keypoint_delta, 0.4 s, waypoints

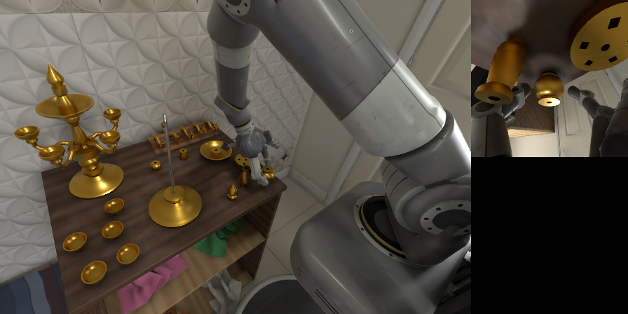R 149 530 578, 48 87 -9, 23 -3 97, 67, tips 0 -46 176, 30 124 157, 0 44 178, -30 124 157. Base. Camera 571, 5 63 77, 100 -8 0

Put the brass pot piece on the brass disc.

R500506500501500505499500495t500504500i500500501m500496500r500500500 B500500500
